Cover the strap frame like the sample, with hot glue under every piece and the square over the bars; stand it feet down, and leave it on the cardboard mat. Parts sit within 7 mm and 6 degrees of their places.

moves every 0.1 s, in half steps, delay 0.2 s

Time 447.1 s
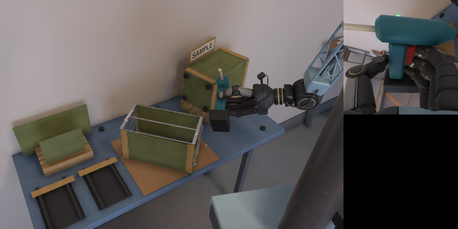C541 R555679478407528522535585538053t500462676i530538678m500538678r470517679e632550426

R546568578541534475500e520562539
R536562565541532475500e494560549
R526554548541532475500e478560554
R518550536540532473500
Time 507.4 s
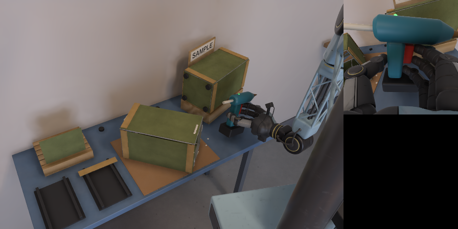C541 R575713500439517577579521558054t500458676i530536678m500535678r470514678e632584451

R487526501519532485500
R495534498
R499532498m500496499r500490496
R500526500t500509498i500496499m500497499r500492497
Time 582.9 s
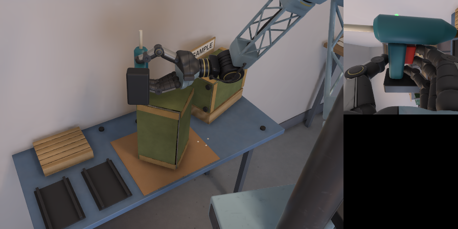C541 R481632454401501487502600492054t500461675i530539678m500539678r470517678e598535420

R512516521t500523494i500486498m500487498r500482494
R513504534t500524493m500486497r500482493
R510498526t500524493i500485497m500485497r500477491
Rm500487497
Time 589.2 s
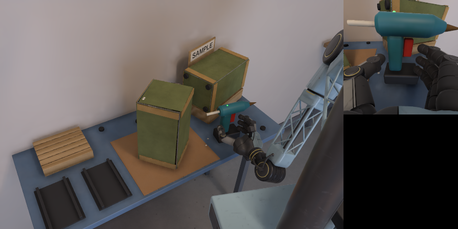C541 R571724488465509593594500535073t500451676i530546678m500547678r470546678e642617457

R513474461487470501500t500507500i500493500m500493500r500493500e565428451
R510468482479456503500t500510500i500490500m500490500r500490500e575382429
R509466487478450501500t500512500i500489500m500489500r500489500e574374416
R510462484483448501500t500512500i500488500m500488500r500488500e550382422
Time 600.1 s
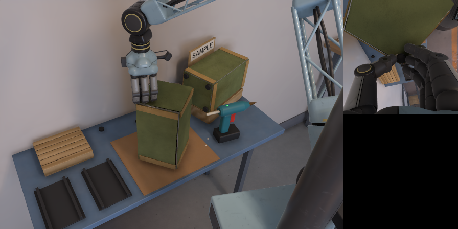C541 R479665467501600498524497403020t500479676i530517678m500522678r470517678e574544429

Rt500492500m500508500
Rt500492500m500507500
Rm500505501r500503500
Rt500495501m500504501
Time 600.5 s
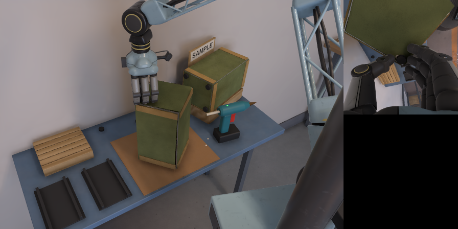C541 R479665467501600498524497403032t500472675i530524678m500527678r470524678e574544429

Rt500501501m500499501
Rt500502500i500499500m500500501r500499500
Rt500505499i500498500m500498500r500497500
R500500500t500506498m500498499r500497499
R501480502t500503499i500500499m500499500r500499500
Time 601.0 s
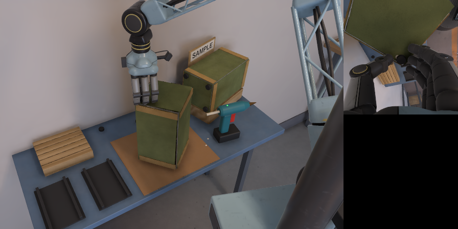C541 R479665467501600498524497403033t500471675i530524678m500527678r470525678e574544429

R503462501497504497500t500498500i500503500m500501500r500503500
R506460495482520484500t500492502i500509501m500506501r500509501
R511472491464538470500t500488501i500512501m500509500r500512500
R523480487456546465500t500487501i500513500m500511500r500513500
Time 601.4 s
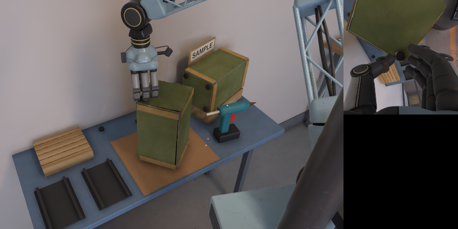C541 R480659467505600492518491402033t500472675i530526678m500528678r470526678e573544429

R538474478453548469500t500487500i500513500m500512500r500512500
R557468470453552473500t500488500i500511500m500511500r500511500
R565468469452552476500t500492500
R574470469449552479500
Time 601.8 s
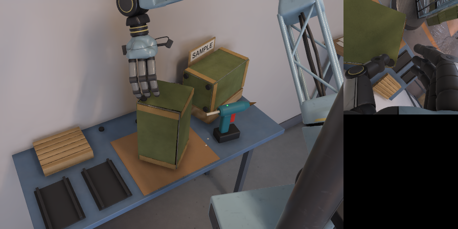C541 R486654462517590461484463408057t500459676i530540678m500540678r470539678e568551435

R583470469449554484500
R591470472448556486500
R594472475449556490500
R595478481448554493500
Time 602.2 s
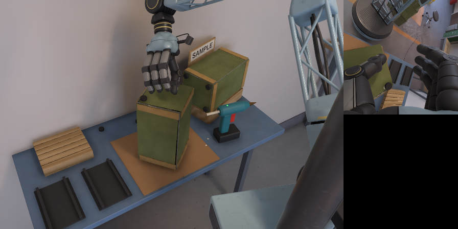C541 R504646454502565424443438446068t500453676i530545678m500545678r470545678e584554440

R597482487447556495500
R600488494448556497500
R600492499449556499500
R596498505449556499500
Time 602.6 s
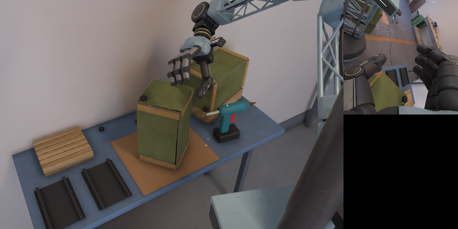C541 R524641451470534411428430498069t500453676i530545678m500545678r470545678e608554439

R595506512450556501500
R591514518452556502500
R587522522452556502500
R580530527452556502500
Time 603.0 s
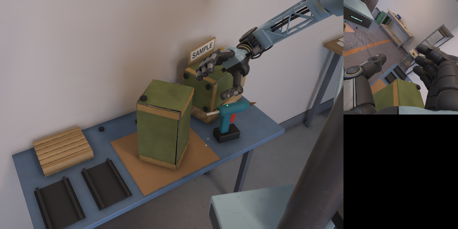C541 R543642454434504425439439551069t500453676i530545678m500545678r470545678e631558435

R576540532452556502500
R570550534454556501500
R565560537453556499500e568536480
R559572537455558498500e560536482
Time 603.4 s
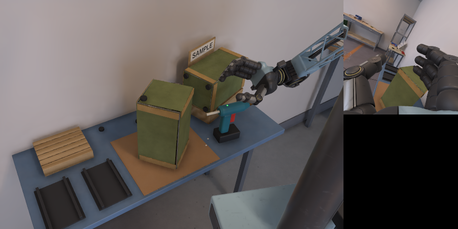C541 R559650462410482461469464588069t500453676i530545678m500545678r470545678e650566430

R551584536456558496500
R544594535457558493500
R537606534461560491500
R528618527464562488500
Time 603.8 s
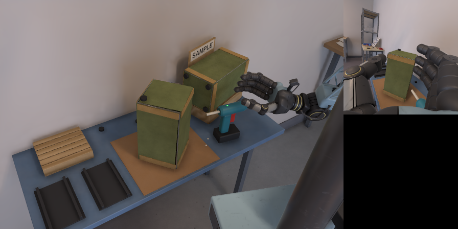C541 R571667471403479510510497599069t500453676i530545678m500545678r470545678e663575427

R520624520465560485500e538556501
R509622509472558482500e530562508
R502618504478556481500e525576517
R497610497486554480500
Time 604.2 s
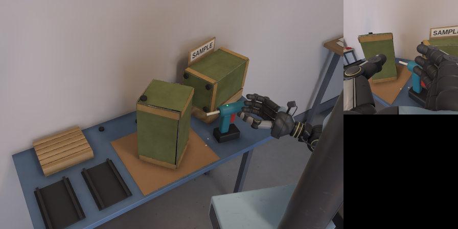C541 R576690476413492550548517586069t500453676i530545678m500545678r470545678e671585426

R490600493492552477500e504600538
R484578494498550477500e483602549
R482554499505546478500e473602552
R485538505512544479500e472616545
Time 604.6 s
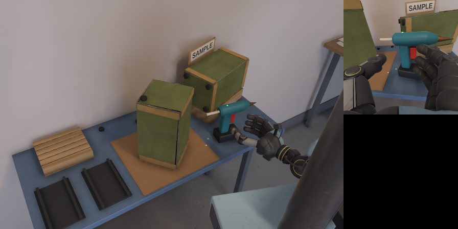C541 R576715476443509582582513556069t500453676i530545678m500545678r470545678e674610434

R487524506510534484500e483594530
R492510501505518491500
hold
R496498502
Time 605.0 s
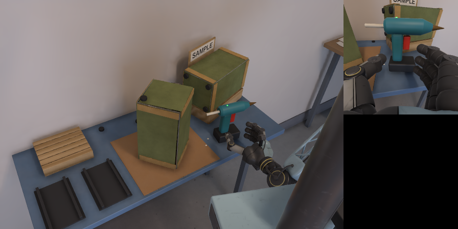C541 R575721477464509593593501536069t500453676i530545678m500545678r470545678e671627440

hold
R492500517
R484502542502498499500
R476506564
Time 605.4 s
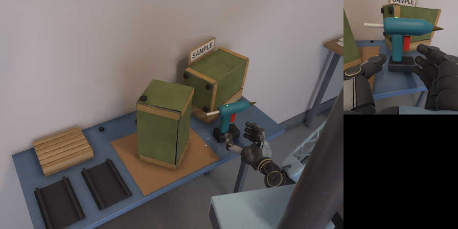C541 R574721478465509593594500535069t500453676i530545678m500545678r470545678e670629441

R472506570
R477504561e479494516
R482502548e487496510
R488504532
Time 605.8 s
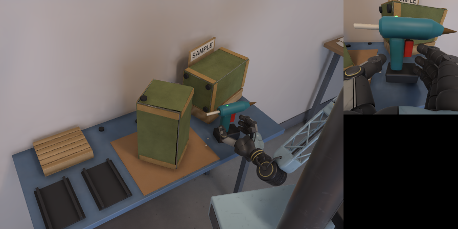C541 R569722491465508593593500536069t500453676i530545678m500545678r470545678e665627444

R491502519
R498500510
hold
R500500500
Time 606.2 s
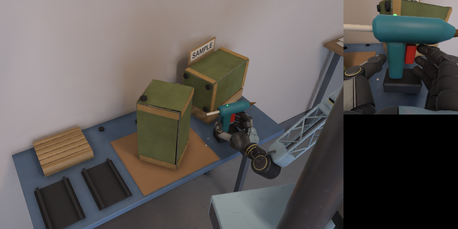C541 R566723497465508593593500535069t500453676i530545678m500545678r470545678e662627446

Rt500502500i500498500m500498500r500498500
Rt500505500i500495500m500495500r500495500
hold
Rt500505500i500495500m500495500r500495500
Rt500505500i500495500m500495500r500495500
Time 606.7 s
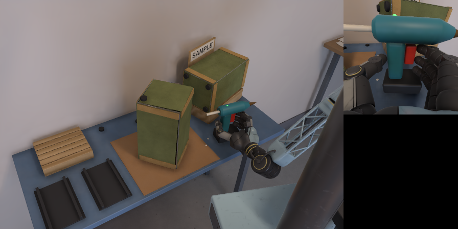C541 R566723497465508593594500535062t500456676i530542678m500542678r470541678e662627446

Rt500501500i500499500m500500501r500495500
Rt500499500m500501500r500495500
Ri500501500r500495500
Rr500495500
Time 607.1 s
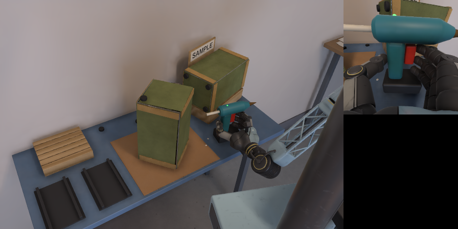C541 R567723497465508593594500535060t500458676i530540678m500541678r470537678e662627446

Rr500495500
Rr500495500
Rr500495500
Rr500495500
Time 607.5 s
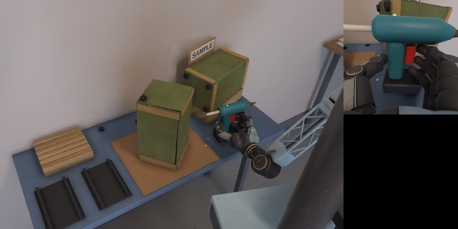C541 R566723497465508593594500535062t500457676i530541678m500542678r470531678e662627446

Rr500495500
Rr500495500
Rr500495500
Rr500495500
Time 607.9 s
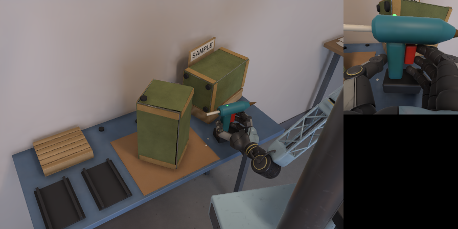C541 R566723497465508593594500535062t500457676i530541678m500542678r470525678e662627446

Rr500495500
Rr500495500
Rr500495500
Rr500495500
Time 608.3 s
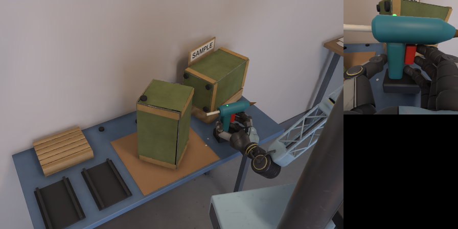C541 R566723497465508593594500535062t500457676i530541678m500542678r470519678e662627446

Rr500495500
Rt500502500i500499500m500499500r500499500
Rt500506499i500497499m500497499r500498498
Rt500510498i500495499m500495499r500496498
Rt500510498i500495499
Rt500510498i500494499m500495499r500494498
hold
Rm500495500
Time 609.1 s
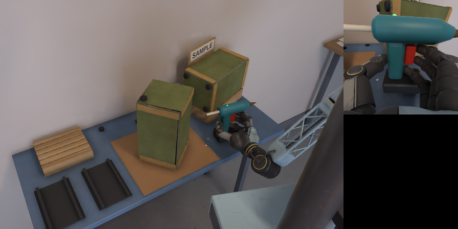C541 R566723497465508593594499535058t500459675i530540678m500540678r470516678e662627447

hold
hold
R503484497
R505470496501498502500
R507466497509480505500e482440504
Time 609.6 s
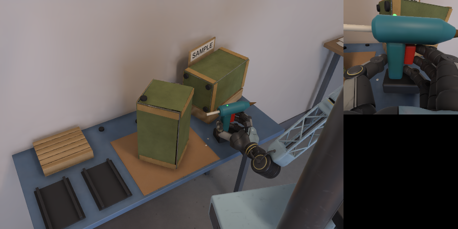C541 R567722497465509593594499535056t500459675i530539678m500539678r470516678e662626446

R512470497518460505500e462426513
R515476493520450504500e479434503
R521478488515446504500
R529480482510444502500
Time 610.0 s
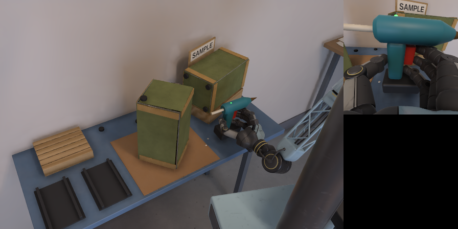C541 R568715496444499582583498556056t500459675i530539678m500538678r470516678e659613447

R533476476504440498500
R536466473495438494500
R537452470484438490500e474402481
R530436473475444487500e471392474
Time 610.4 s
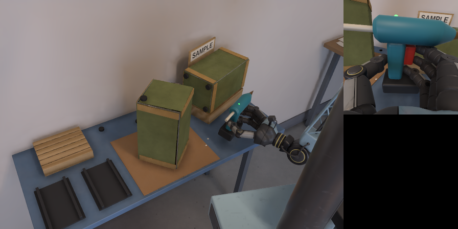C541 R573711491417496556556496583056t500459675i530539678m500538678r470515678e659604444

R518422481466454487500e465386467
R503410488460462485500e443384471
R487402495456470485500e419386475
R473398499454476486500e408394476
